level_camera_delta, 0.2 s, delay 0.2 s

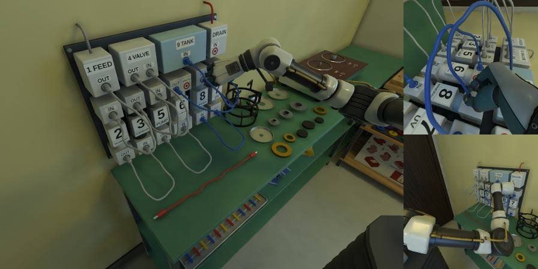R 38 398 716, -50 63 60, -76 1 -65, 0, tips 15 37 124, 16 56 126, 6 43 74, -10 40 66, -21 39 59. Base. Camera 1481, 1 67 74, 100 -1 0

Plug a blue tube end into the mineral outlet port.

R493494513500500500500t501508498i502489498m500500499r500500498l500500499 B500500500
